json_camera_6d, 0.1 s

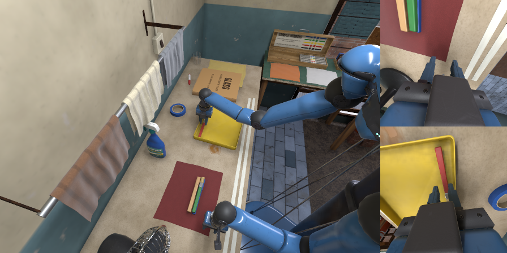R 85 -28 1279, 0 66 75, -96 -22 20, 24. L 87 441 876, -16 62 77, 95 32 -6, 40. Base. Camera 1845, -1 -66 -75
{"right": {"position": [0.085, -0.028, 1.279], "rotation": [-0.294, 0.717, -0.631, -0.956, -0.218, 0.198], "gripper": 0.024}, "left": {"position": [0.087, 0.441, 0.876], "rotation": [0.284, -0.718, 0.636, 0.946, 0.318, -0.063], "gripper": 0.040}, "base": [0.000, 0.000, 0.000]}

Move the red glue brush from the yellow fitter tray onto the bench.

{"right": {"position": [0.086, -0.028, 1.287], "rotation": [-0.295, 0.718, -0.631, -0.956, -0.219, 0.198], "gripper": 0.024}, "left": {"position": [0.087, 0.440, 0.876], "rotation": [0.284, -0.717, 0.636, 0.946, 0.318, -0.063], "gripper": 0.040}, "base": [0.000, 0.000, 0.000]}
